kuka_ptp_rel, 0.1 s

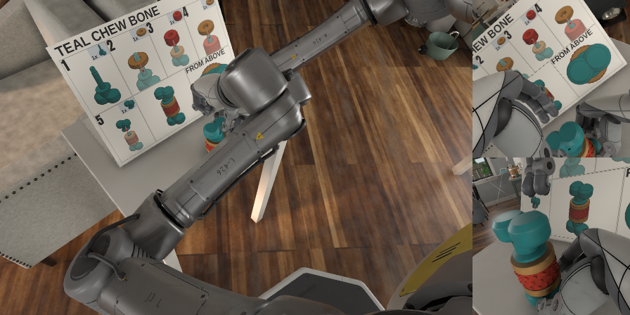R joints 77 28 -115 72 -125 -16 -86, 570 80 19, -35 66 -67, 88 47 0, 12, tips 15 30 134, 17 68 135, 7 48 67, -11 46 60. L joints 39 29 -55 123 14 -105 77, 567 82 153, 0 0 -100, -99 -11 0, 46, tips 14 -20 133, 26 -82 135, 7 -82 135, -11 -43 71. Torso joints 725. Base. Camera 179 313 691, 43 -33 -84, -53 -84 6

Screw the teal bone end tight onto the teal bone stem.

R: GRIP(0.0)
L: PTP_REL {A1 -0.50, A2 -0.27, A3 -0.33, A4 -0.68, A5 -0.80, A6 0.33, A7 0.52}
L: GRIP(39.4)
L: SET_thumb({thumb_x 0.5, thumb_y -2.5, thumb_z 0.0})
L: SET_index({index_x 0.0, index_y 2.0, index_z 0.0})
L: SET_middle({middle_x 0.0, middle_y 2.5, middle_z 0.0})
